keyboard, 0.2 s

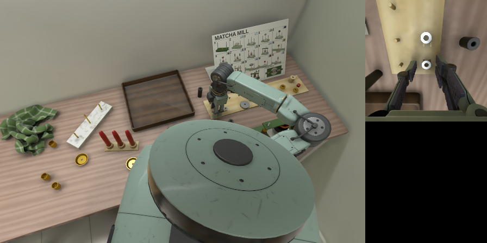R 147 910 597, 0 100 0, 32 0 -95, 40. Base. Camera 941, -1 86 51, 100 1 0

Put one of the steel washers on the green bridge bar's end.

> x26
